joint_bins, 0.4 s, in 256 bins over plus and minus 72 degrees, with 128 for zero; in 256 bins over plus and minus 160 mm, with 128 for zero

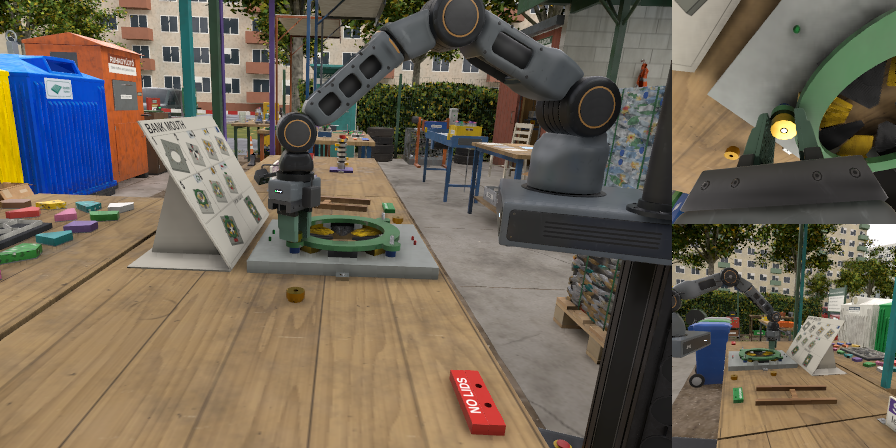R joints -28 57 76 0 47 42, 549 262 64, 0 0 -100, -23 -97 0, 27. Torso joints 589. Base. Camera 222 1007 302, 30 -92 -26, -95 -32 3

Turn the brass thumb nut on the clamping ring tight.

128 128 128 128 128 137 52 128 128 128 128
